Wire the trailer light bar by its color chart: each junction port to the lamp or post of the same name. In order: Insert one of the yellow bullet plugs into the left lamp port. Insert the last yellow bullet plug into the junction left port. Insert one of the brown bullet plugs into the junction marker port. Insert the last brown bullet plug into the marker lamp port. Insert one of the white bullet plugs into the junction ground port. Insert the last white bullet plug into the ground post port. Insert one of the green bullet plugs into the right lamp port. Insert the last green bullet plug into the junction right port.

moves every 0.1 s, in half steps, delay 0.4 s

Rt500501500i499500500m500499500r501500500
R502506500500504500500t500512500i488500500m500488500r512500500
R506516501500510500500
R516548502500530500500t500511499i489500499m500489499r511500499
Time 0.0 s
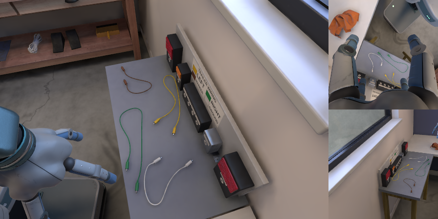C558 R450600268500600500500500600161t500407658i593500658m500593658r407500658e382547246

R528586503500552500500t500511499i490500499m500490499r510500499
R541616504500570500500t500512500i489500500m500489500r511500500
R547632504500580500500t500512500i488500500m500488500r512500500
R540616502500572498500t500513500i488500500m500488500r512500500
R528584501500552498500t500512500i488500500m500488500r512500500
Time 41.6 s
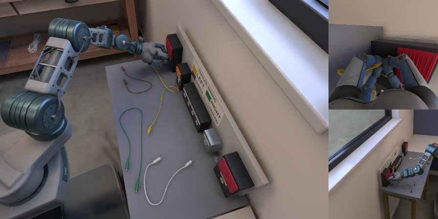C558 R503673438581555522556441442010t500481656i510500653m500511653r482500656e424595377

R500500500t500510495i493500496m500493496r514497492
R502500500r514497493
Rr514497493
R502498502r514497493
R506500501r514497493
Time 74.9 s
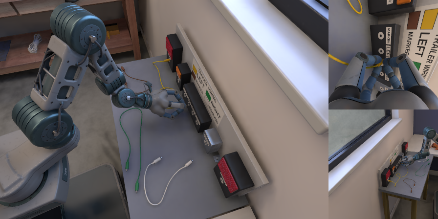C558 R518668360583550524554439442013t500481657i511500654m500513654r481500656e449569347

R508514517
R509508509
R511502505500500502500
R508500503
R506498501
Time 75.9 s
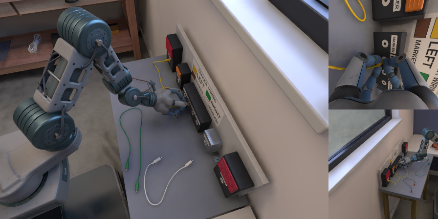C558 R521673366580554526558440444013t500481657i511500654m500513654r481500656e452571347

Rt500510495i492500495m500491495r515499492
Rt500511494i490500494m500490494r517499491
Rt500513493i487500492m500487492r520499489
Rt500519489i479500485m500478485r529499482
Rt500520489i478500484m500477484r530499480
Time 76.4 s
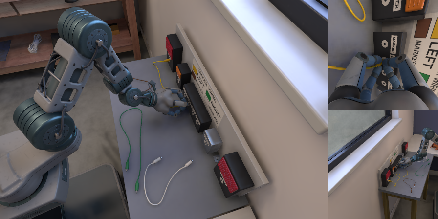C558 R521674366580554526558441444011t500481656i509500653m500511653r482500656e452571347

R504500502r530499480
R506500501r530499480
R508500503
R510500503
R513498505
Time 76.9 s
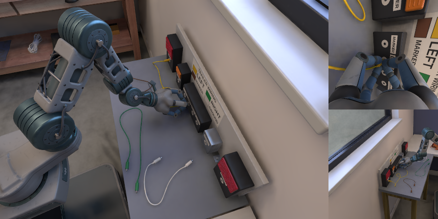C558 R522674366580554526558441444009t500482655i508500652m500510653r483500656e452571347

R514498505
R514498505
R510500503
R506500501
hold
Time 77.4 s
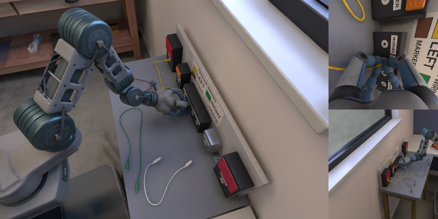C558 R523674366580554526558441445009t500482655i508500652m500510653r483500655e453571346

R504500502r529499481
Rr529499481
Rr529499481
Rr529499481
Rt500515492i483500489m500483489r523499487
R502500500t500505498i494500497m500494497r508500497
R500500500t500499500i501500500m500501500r499500500
R500500500t500497500i503500500m500503500r497500500
R498498500
R492490497
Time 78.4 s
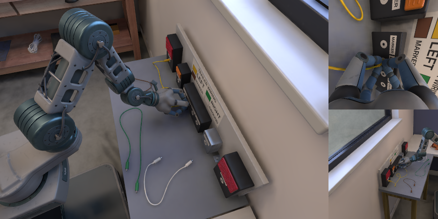C558 R523674366580554526558441444009t500482656i508500652m500510653r483500656e453571346

R486480495
R475466494500496500500r500500499
R466458497500492500500i506500501m500505501r499500500
R462466502500486500500t500498501i510500503m500507503r497500501
R464480505498480502500i510500503m500508503
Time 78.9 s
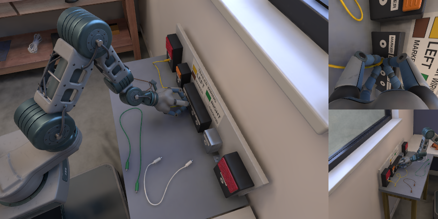C558 R522672366580554526558441444016t500478656i511500653m500514653r479500656e452571346

R469486509498478502500t500498501i508500503m500506502r497500501
R467488511500476502500m500504502r498500501
R459492516500468502500t500499501e499490442
R455498518498460502500i502500501m500502501e505494427
R450500519498454502500
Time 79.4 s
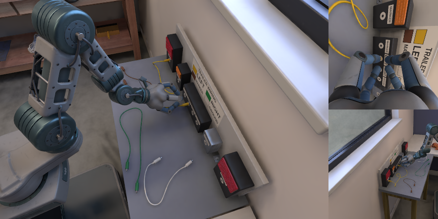C558 R513664367576555535565441452025t500477657i520500655m500521656r477500656e446561339

R444500521498450504500
R429502537496436504500
R414500546496420504500
R404496549496412504500
R401500553496408504500
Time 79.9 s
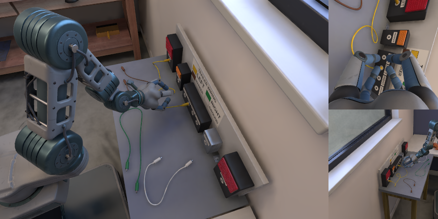C558 R501663372560556557577441477029t500476658i524500657m500524657r476500657e446558324

R403514553496408502500
R410526551498414502500
R422538545498424502500
R436542542498438500500
R461538536498460500500
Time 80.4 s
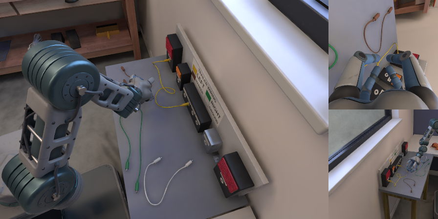C558 R475664385507561579574444538030t500476658i524500657m500524657r476500657e456561303

R479530528498480500500
R492518519500492500500
R499510510
R500504504
hold
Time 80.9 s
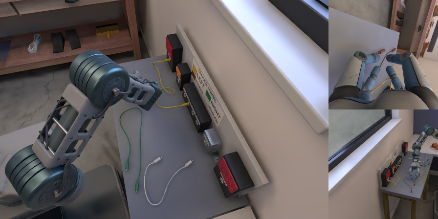C558 R458674396465563569543445572030t500476658i524500657m500524657r476500657e466576314

R500500502
hold
hold
hold
R484504520
R467508539
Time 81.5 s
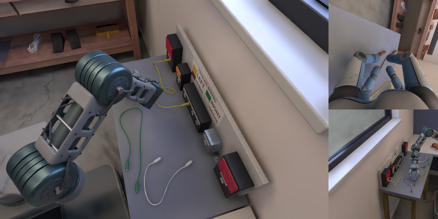C558 R457676398464563569542445572030t500476658i524500657m500524657r476500657e467579317

R462516544
R473520533500500500500
R486522517
R495518507
R498512500
hold
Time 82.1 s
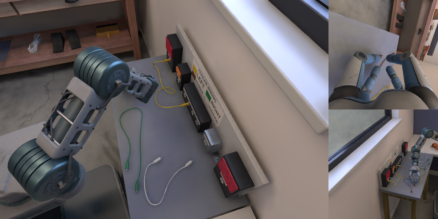C558 R452678405464563569542445572030t500476658i524500657m500524657r476500657e464580323

Rt500499500
Rt500498500
Rt500504500i496500500m500495500r504500501
hold
R502502498i495500500m500495500r504500500
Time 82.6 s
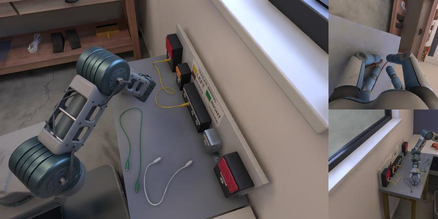C558 R449681407464563569542445572029t500477657i524500657m500524657r476500657e464583327

R500502498t500499500i498500500m500499500r501500500
R500502498t500502499i497500498m500497498r503500498
hold
R500502498i498500499m500497499r504500499
R500502500
hold
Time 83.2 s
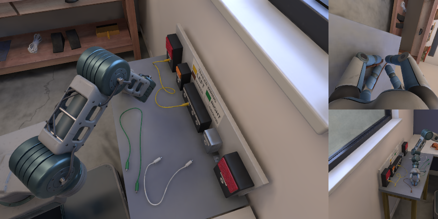C558 R450682407464563569542445572021t500480657i520500657m500520657r480500658e464583327

R500502504500496500500
R499502510500488500500
R498502522500478500500
R497504528500470500500
R496502524500474500500
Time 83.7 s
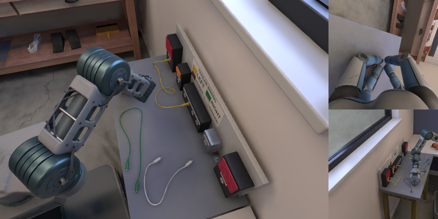C558 R449682407464563569542445572017t500481657i518500656m500516656r482500657e464583327

R499502516500484500500
R499496510500490500500
R503490512500488500500
R513488527502478500500
R522492538500470500500
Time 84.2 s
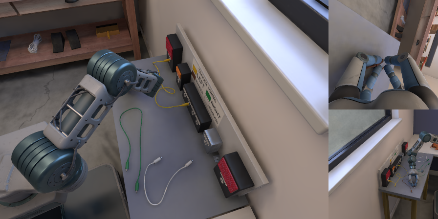C558 R449682411451563561528445579016t500481657i518500656m500516656r482500657e467589331

R519498530500476500500
R509502515500486500500
R502504504
R500506502
hold
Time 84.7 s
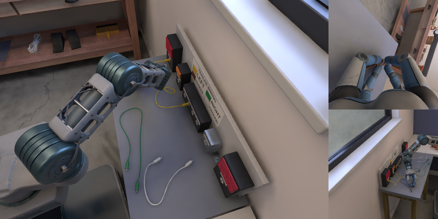C558 R451680417442563551513445583017t500480657i518500656m500516656r482500657e471597337

hold
hold
hold
R498504498
R495506494
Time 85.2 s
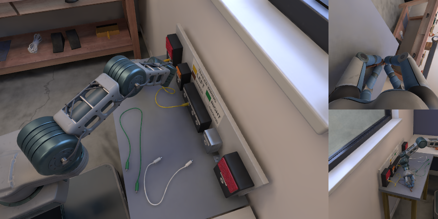C558 R452681419438563547508445583017t500480657i518500656m500516656r482500657e472602340

R487506487500498500500
R480502482500496500500
R480502484500494500500
R485502487
R489502493500496500500
hold
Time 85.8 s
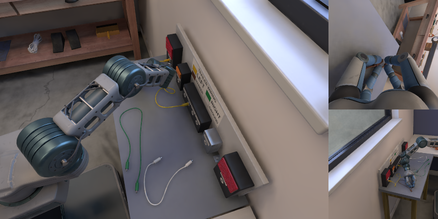C558 R450682417438563547507445583017t500481657i518500656m500516656r482500657e471601339

hold
hold
R500500500r502500499
R500498500t500499500i502500501m500503501r500500499
R500494500t500497500i504500501m500505501r497500500
R500490500i505500501m500506501r496500500
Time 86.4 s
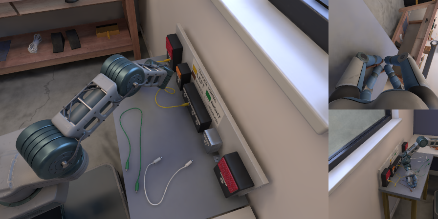C558 R447682415437563545505445583016t500481657i518500656m500516656r482500657e471600339

R500476500t500498501
R500464500500504500500
R500458500498512498500
R496458500496522496500e475442470
R492468503491538493500
R492482501487556489500
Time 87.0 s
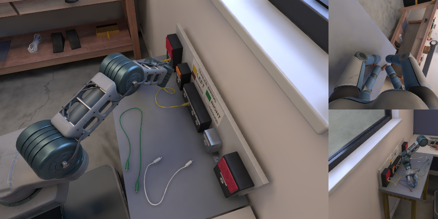C558 R447678415437563545505445583026t500478657i522500657m500522657r478500657e470598338

R490492501483570488500
R490498501479580488500
R492500503475584490500
R492500505475584492500
R495500507476584496500
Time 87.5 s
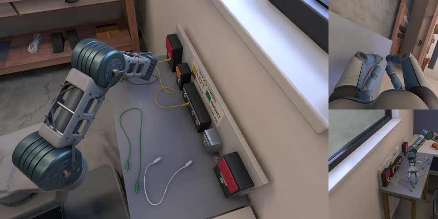C558 R447671416459570558531451581026t500477658i523500657m500522657r477500657e461580330

R497500506476584500500
R497500506476584506500e438500544
R498500504477586508500
R498502502477586512500
R498502502479584516500
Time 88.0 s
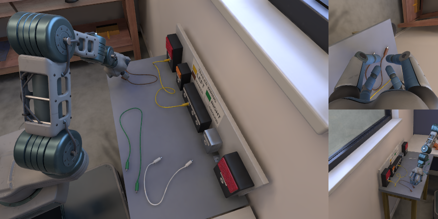C558 R446671416508584553580463547026t500477658i523500657m500522657r477500657e436563332

R500504500484584518500
R500502498488584519500
R498502496490584523500
R499504494494582525500
R499504492498582524500
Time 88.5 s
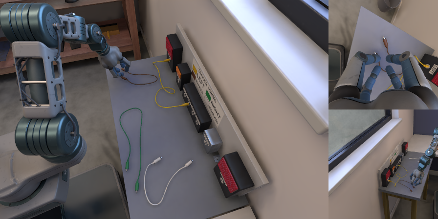C558 R447671416526594523596476487026t500477658i523500657m500522657r477500657e425565345

R497502490502580522500
R495506488504570520500
R495510488505558516500
R495516488505540512500
R493518491505522508500
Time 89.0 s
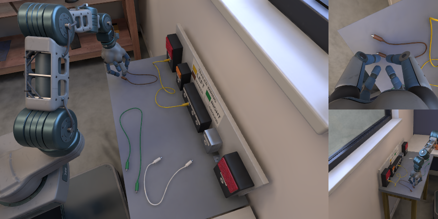C558 R446672414511599498557492418026t500477658i523500657m500522657r477500657e427570354

R495516494502510504500
R498512496
R500508496
hold
hold
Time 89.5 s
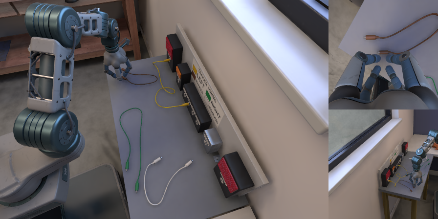C558 R444676411500600500521500402026t500477658i523500657m500522657r477500657e432570352

hold
hold
R507504511500498498500t500505499i496500500m500496500r505500500
R514510521500496498500
R514518521500496500500i496500500m500496500r504500500
R509522513t500503499i496500498m500496498r504500498
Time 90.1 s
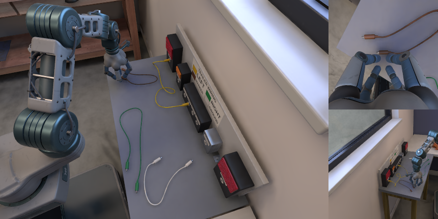C558 R444677410499600500521500402026t500477658i523500657m500522657r477500657e433570352

R507522507t500499500i501500500m500499500r501500500
R502520504t500502499i496500498m500496498r505500498
R500516500t500504498i494500497m500494497r507500497
R500510500500498500500t500503499i495500498m500495498r505500498
R500508498500492500500t500503499i495500498r505500498
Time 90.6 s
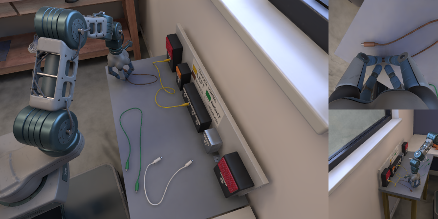C558 R446681414500600500523500403016t500483657i518500656m500518657r483500657e434574356

R498506496500482500500
R495506490500460500500e503504490
R493506485500436500500
R492506479500418500500
R494506478498408500500
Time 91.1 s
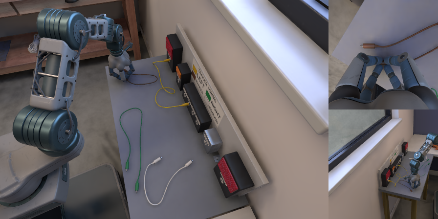C558 R447683415500600500527500404013t500483656i516500655m500515656r485500656e434576358

R496506474498404500500
R499506472498402500500
R505506467498400500500
R511506467498400500500
R517506462498402500500
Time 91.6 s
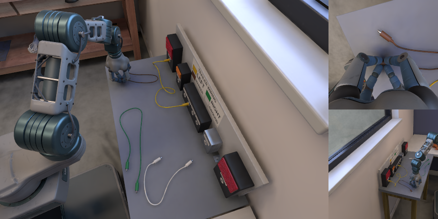C558 R445683411500600501581500442013t500484656i516500655m500516656r485500656e434575354

R522506460498404500500
R530506459500406500500e521498468
R538506458500410500500e525500464
R544506454498418498500
R550506453498426498500
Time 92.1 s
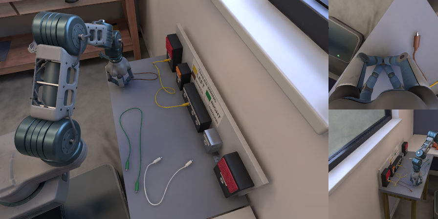C558 R447683403500600500596500529013t500484656i516500655m500516656r485500656e436573348

R554506453498436500500
R560506450498446500500
R559506448498458500500
R559506448498472500500
R559506444500486500500
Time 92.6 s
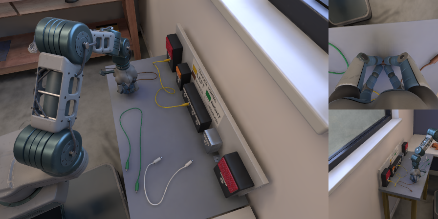C558 R458683393500600501549499587013t500484656i516500655m500515656r485500656e442572340

R555506443500498498500
R549506439498512498500
R542506438498520500500
R538506434498528500500
R532506431498534500500
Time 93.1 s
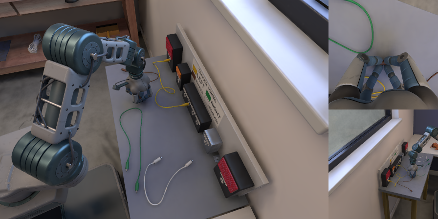C558 R473683380500600501523499597013t500484656i516500655m500515656r485500656e450571331

R523506428498536500500
R517506426500536500500
R513506428500536500500
R510506435498534500500i497500499m499496498
R504506455498522502500
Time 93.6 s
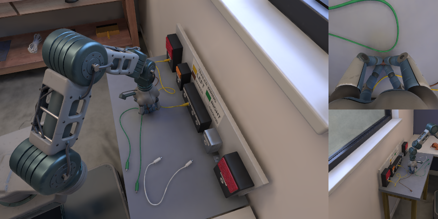C558 R482683364500600500544500590013t500484656i516500655m500515656r485500656e455568321

R502506474498512502500e504504484
R501506486498506500500
hold
R500506496
hold
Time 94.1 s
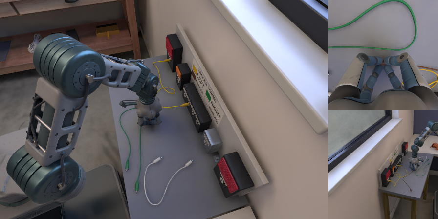C558 R485683350500600501566499575012t500484656i516500655m500515656r485500656e456564311

hold
R500496498t500501500i499500500m500498500r502500499
R500486498t500499500i499500500m500499500r499500500
R500474498500502500500t500497500i502500500m500503500r497500500
R500464500502506500500t500494501i506500501m500507501r492500501
R500464502504520500500t500494501i507500501m500508501r492500501
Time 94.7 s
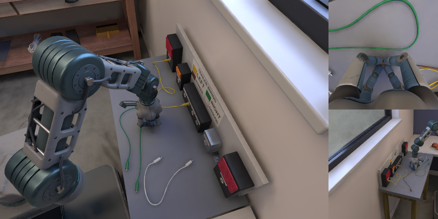C558 R485683349500600500567500574012t500484656i516500656m500515655r485500656e456564310

R503470506508534499500t500495501i506500501m500507501
R505482510514554499500i504500501m500505501r496500501
R505490510518570496500t500498500
R505496510519580492500t500499500i502500501
R503498512519586490500
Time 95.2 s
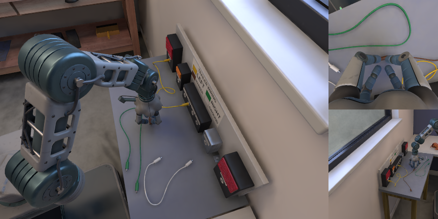C558 R485675349501600502575498566024t500478657i521500656m500521656r478500657e454560306

R499498512517586486500
R499498510515586485500
R497498512510586481500
R495498513508588479500e464502550
R493498515504588478500e466512563
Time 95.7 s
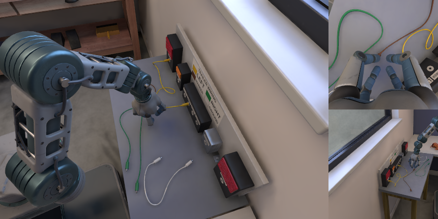C558 R486673352514598514599486501030t500476657i524500657m500524657r476500657e450557303

R493498513500588478500
R493500515498586478500
R492500517494586478500
R492500517490588479500
R492500521486588481500
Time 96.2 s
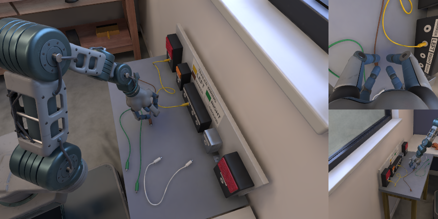C558 R486672355539592500565473429030t500476657i524500658m500524657r476500657e441556313

R492502523482586484500
R494502521483584486500
R494506517483576490500
R493510511485564493500
R492516501490544497500
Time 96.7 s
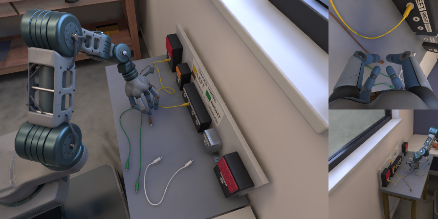C558 R484672359538583459488460409030t500476657i524500658m500524657r476500657e437567340

R491518491492524499500
R495514486496510500500
R497510490
R499504492
hold
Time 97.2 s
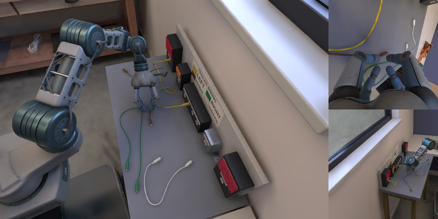C558 R481674361512574434439453436030t500476657i524500658m500524657r476500657e441588364

hold
hold
hold
R508506479492488499500
R516512460482476498500
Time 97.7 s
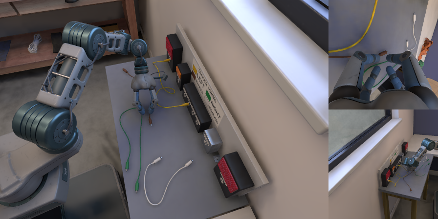C558 R481676359510573433438452438030t500476657i524500658m500524657r476500657e442590364

R516518458482474496500
R511520469486478495500
R506520479492488497500
R503520490
R500512498500498500500
R500504502
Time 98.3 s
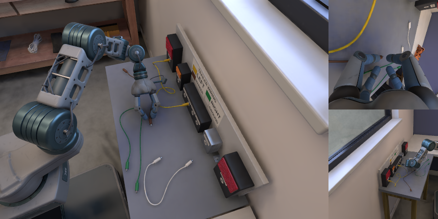C558 R483678352521566428445447435030t500476657i524500658m500524657r476500657e440591364

Rt500498501r498500501
hold
Rt500503501i495500500m500496500r503500501
R498502502
R498504504t500504501i495500500r504500501
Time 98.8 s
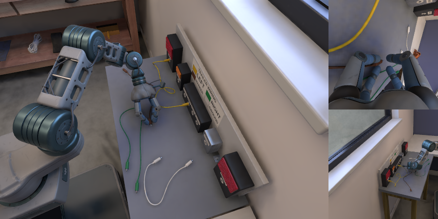C558 R484681349526563427448445434028t500477657i524500658m500524657r477500657e440593365

Rt500503500i496500500m500496500r499500500
Rt500502499i496500498m500497499r503500498
hold
R500504500
hold
hold
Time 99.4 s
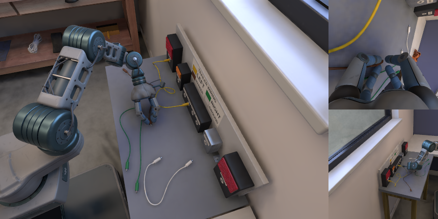C558 R484682350526563427448445434020t500481658i519500658m500520657r481500658e440593365

R500502496500506500500
R501504488500512500500
R501504470500522500500
R502502454500532500500
R497502446498534500500
R493502448498528502500
